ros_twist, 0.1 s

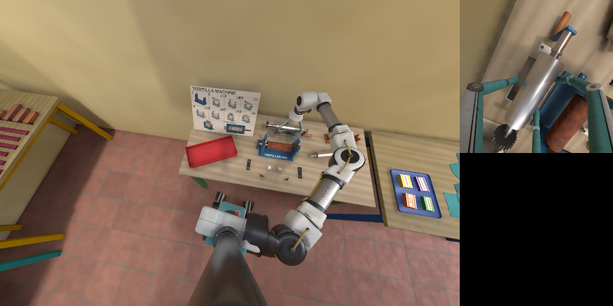R 703 -215 95, 0 -2 -100, -99 -11 0, 88, tips 0 -50 199, 44 25 199, -44 25 199. Base. Camera 85 9 1018, 34 11 -93, 28 -96 0

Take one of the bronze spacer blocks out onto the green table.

twist: {linear: {x: 0.000, y: -0.001, z: 0.105}, angular: {x: 0.00, y: 0.00, z: 0.00}}
gripper: {position: 0.087}
thumb: {thumb_x: 0.000, thumb_y: 0.000, thumb_z: 0.000}
index: {index_x: 0.000, index_y: 0.000, index_z: 0.000}
middle: {middle_x: 0.000, middle_y: 0.000, middle_z: 0.000}
cmd_vel: {linear: {x: 0.000, y: 0.000}, angular: {z: 0.00}}
